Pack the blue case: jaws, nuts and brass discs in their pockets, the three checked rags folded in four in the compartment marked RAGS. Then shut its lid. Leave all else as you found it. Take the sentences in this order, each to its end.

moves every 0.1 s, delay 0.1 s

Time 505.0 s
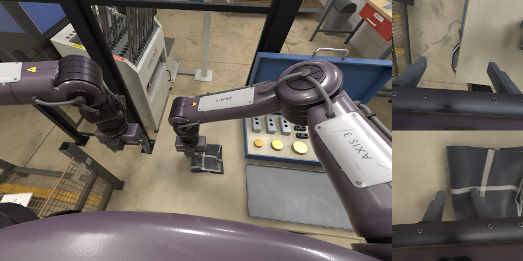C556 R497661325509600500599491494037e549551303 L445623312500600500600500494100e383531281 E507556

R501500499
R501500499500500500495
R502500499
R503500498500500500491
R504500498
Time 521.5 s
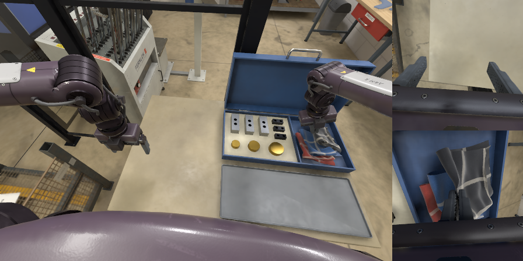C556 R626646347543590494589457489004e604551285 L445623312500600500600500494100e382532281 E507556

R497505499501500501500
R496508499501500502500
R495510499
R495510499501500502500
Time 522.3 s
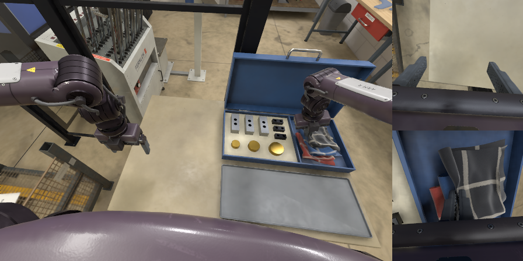C556 R623653347539592495591461489004e603555285 L445623312500600500600500494100e382532281 E507556

hold
hold
hold
R500499499501500500520
hold
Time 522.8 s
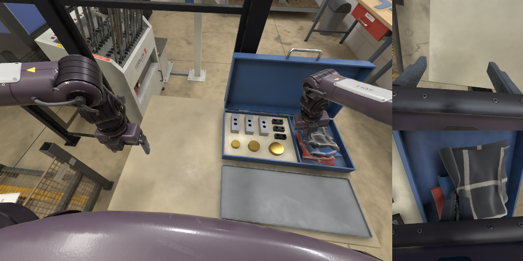C556 R623653347539592496591461489004e604555285 L445623312500600500600500494100e382532281 E507556

hold
hold
hold
hold
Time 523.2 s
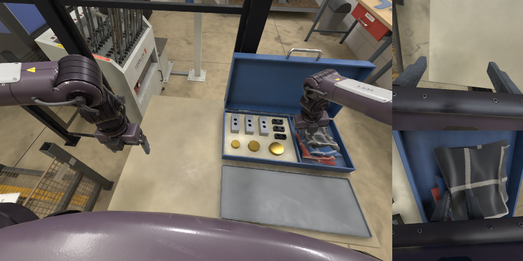C556 R623653347539592496591461488024e604555285 L445623312500600500600500494100e382532281 E507556

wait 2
R498499499500500502500
R497498499500500504500
R495498499500500506500
R493498499501500508500
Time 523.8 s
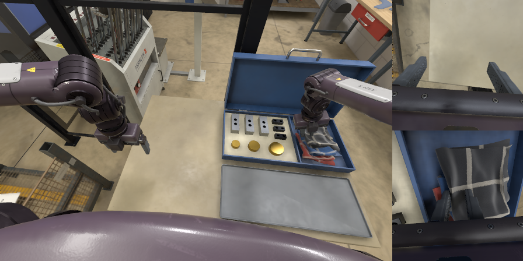C556 R622653348535594496593465489024e605554285 L445623312500600500600500494100e382532281 E507556

R491498499502500511500
R489496500502500513505
R490490499501500512500
R491484499501500510500
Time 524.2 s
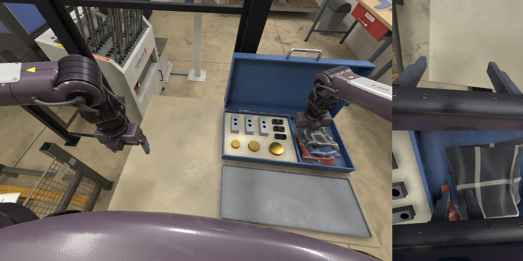C556 R618652348519598498597481488024e608553281 L445623312500600500600500494100e382532281 E507556

R494479498500500507500
R498475497500500505508
R504474493501500504500e506485493 Le502498502
R508476490501500503500e507482491
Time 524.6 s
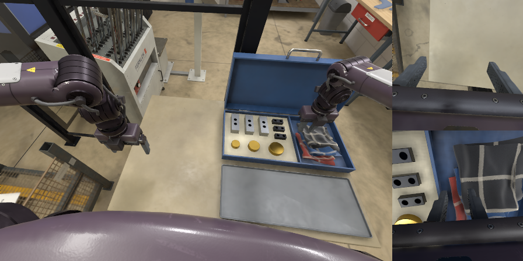C556 R617642347509600499599491488032e612548277 L445623312500600500600500494100e382531281 E507556

R508479489500500502500
R506484491500500502500
R505489494
R503493497500500501505
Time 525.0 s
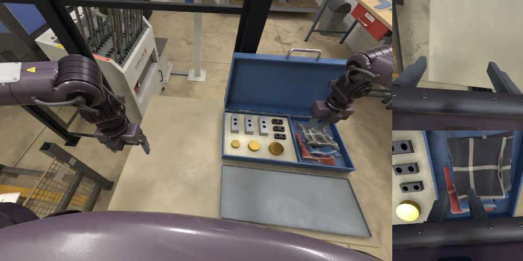C556 R620634344505600499599495488032e615544273 L445623312500600500600500494100e382531281 E507556

R501496498
hold
hold
R499499498500500500504
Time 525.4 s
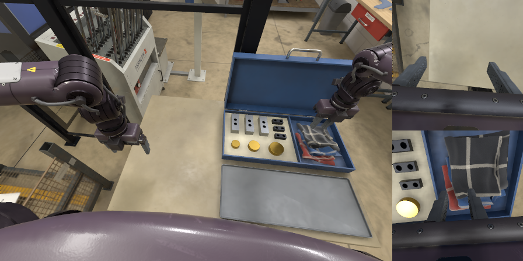C556 R621633344505600499599495488037e615543273 L445623312500600500600500494100e382531281 E507556

R499499498500500500497
hold
hold
hold
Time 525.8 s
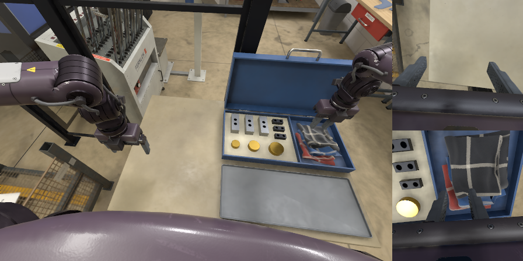C556 R621633343505600499599495488034e615543273 L445623312500600500600500494100e382531281 E507556

hold
R499500499
hold
R499499499
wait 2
R498496500500502500500
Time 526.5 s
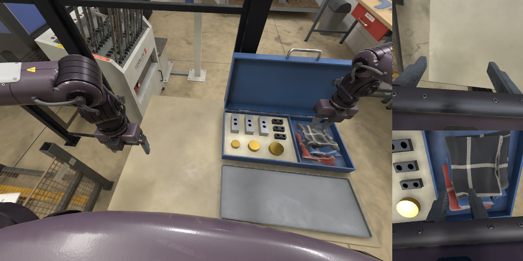C556 R620633344505600499599495488034e615544273 L445623312500600500600500494100e382531281 E507556

R497491500501504500504
R495486502503507501500e499491500
R494481503503510501500e499489499
R492475504504513502500e499487499
